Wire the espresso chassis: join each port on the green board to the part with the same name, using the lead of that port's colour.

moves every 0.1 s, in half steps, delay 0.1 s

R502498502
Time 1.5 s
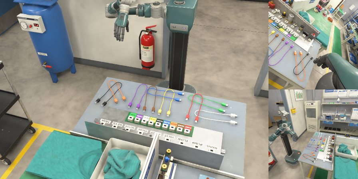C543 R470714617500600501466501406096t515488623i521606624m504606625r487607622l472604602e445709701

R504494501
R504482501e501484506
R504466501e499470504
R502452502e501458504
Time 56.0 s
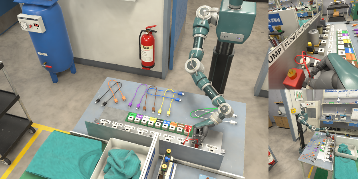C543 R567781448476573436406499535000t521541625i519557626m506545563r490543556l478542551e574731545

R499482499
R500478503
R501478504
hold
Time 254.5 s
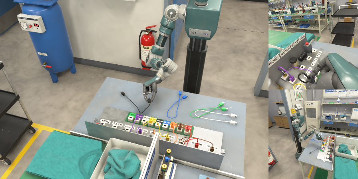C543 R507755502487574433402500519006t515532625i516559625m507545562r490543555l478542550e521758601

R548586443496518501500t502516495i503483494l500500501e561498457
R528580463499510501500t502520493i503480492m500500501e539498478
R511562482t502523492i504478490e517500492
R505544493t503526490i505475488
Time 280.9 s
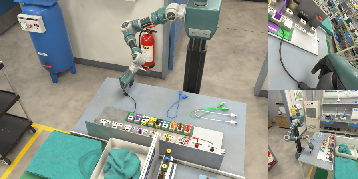C543 R471781557485598514432500427021t515521624i515572626m507543574r490540566l478539560e478721649

R503512500
hold
hold
R497514508500502500500
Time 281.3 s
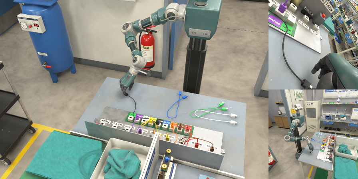C543 R471784557485598514432500426021t515521624i515572626m507543574r490540566l478539560e479723649

R491530514t500502500i500498500
R491538514
R495532507
R501524501e501504499
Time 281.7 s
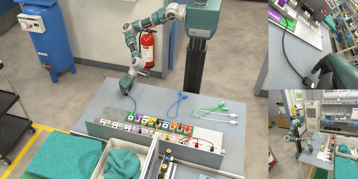C543 R469789559485598515432500427019t515523624i515571626m507543574r490540566l478539560e479723651

R503516500t500502500i500498500
R503508500t500504499i500495499
R503506500t500502500i500498500
hold
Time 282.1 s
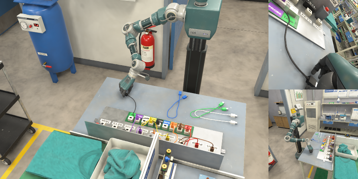C543 R469793559485598515432500427017t515524624i515569626m507543574r490540566l478539560e480724650

hold
hold
Rt501505500i500495500
hold
Ri500494500
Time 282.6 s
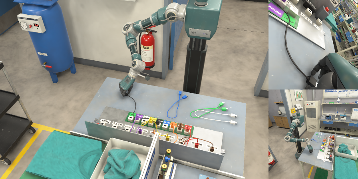C543 R469793559485598514432500427015t514525625i515566626m507543574r490540566l478539560e480724650

Rt501507500i501493500
R501504501i501493500
Rt501507499i501492499
Rt500508499i501491499
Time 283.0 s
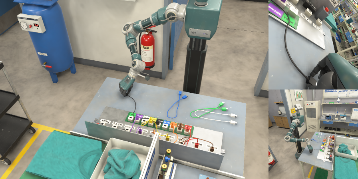C543 R469793559485598514432500427009t515529625i515562627m507543574r490540566l478539560e480724650

Rt500502499
Rt500506498i501492497
Rt501511497i502487495m500500497r500500497l501500497
Rt502515496i503484494
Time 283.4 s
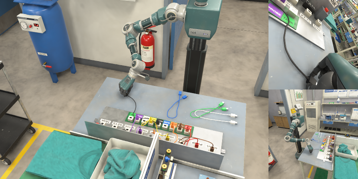C543 R468793559484598514432499427006t515531624i515560626m507543573r490540565l479539559e480725650

Rm500500497r500500497
Rt502513496m500500497r500500497l501500497
Rm500500497
Rm500500497r500500497
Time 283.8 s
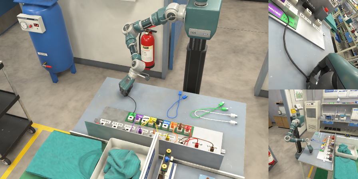C543 R468793559484598514432499427005t515532624i516560626m507544570r490540562l479539556e480724650

Rm500500497r500500497l500500498
hold
R506502503t501510497i502486495m500500497r500501497l500501498
R507496502t501508498i502487496m500500497
R513488496501492499500t501507498i502488496l500501499
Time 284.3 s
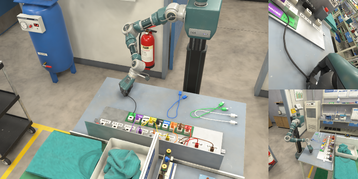C543 R469793559485598514432500427005t515532624i516560626m507544565r490541558l479540553e480724650

R520480487500478500500t501506499i501491498m500501499r499501499l500501499
R526478478500460503500t501505499i501494498m500501501r499501500l500501500
R526484476501442504500m500500502r500501502l500500502
R528488474501430504500i501494498m500500503
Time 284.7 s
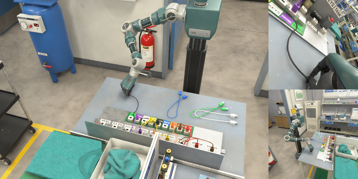C543 R472790556481598511447500415007t515530625i516559626m507545564r490542557l478541552e478722650

R529490476500424503500r500500502
R529492476500424503500
R529494476500424503500
R528496474500426503500
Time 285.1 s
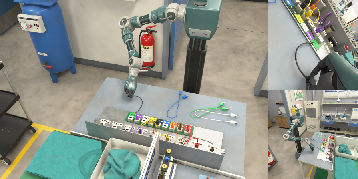C543 R478788550476597501497500400007t515530625i516559626m507544567r490542559l478541554e474713650

R526496476500430503500
R524496478499434501500t501507498i501493498
R522498480499436501500
R519500480497438503500
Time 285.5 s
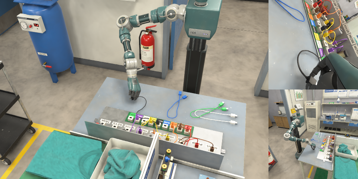C543 R482788545477597489544500410007t515530625i516559626m507544567r490542560l478541554e472708646

R524502478497434503500
R526502476497428503500
R529502473497424503500
R529504473497424503500
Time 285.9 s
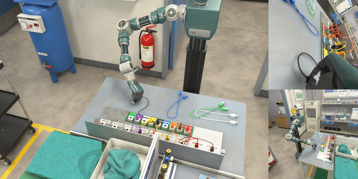C543 R487789539485596477584500446006t515530624i516559626m507544567r490542560l478541554e472714637

R526506476496424501500e514540433
R524510476496428501500
R519512480497442503500
R518516484499458501500t500506499i500494498
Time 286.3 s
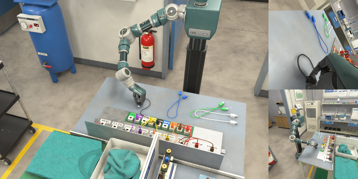C543 R492790534497596471599499487006t515530624i516559626m507544567r490542560l478541554e475720627

R512514492500478500500
R506512497500492500500m500499501r500500501l501500501
R503508503491498502500
R501504504480500502500
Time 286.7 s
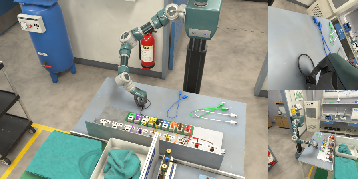C543 R494793532501595470600499502006t515530625i516559626m507544567r490542560l479541554e477724619

R502506509462500500500
R501508510448500499500
R502508511438500500500
R501510510436502499500
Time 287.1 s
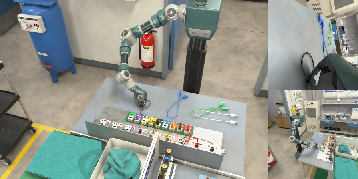C543 R494793532501583444600500502006t515530625i516559626m507543568r490542561l479541555e477725629

R500508508445502499500i501494499
R500506506459502500500t501507498e524528538
R500504503477500502500r500500499
R501502501490500501500i501493498
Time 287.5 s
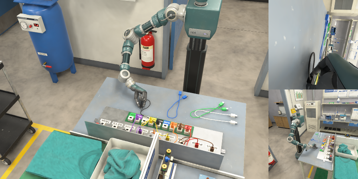C543 R494794533502559420600499502006t515530625i516559626m507543568r490542561l479541555e481730641

hold
hold
hold
R501496499t501508499
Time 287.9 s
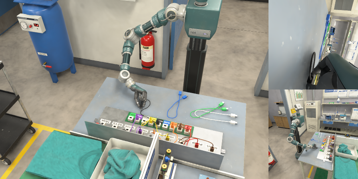C543 R494794533502558418600500502006t515530624i516559626m507543568r490542560l479541555e482731642

R503476497t501508498i501492497m500501499l500500499
R506450489r500500499
R511412476503504500500t501509498m500501498
R518384464506506500500i501492498l500500499e464442487
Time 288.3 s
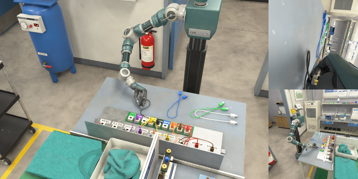C543 R494788531501558418600500501006t515530625i516559626m507544567r490542559l479541554e481729642

R525372453511512500500
R528374445518516499500
R529376438524522497500
R530376435528528496500
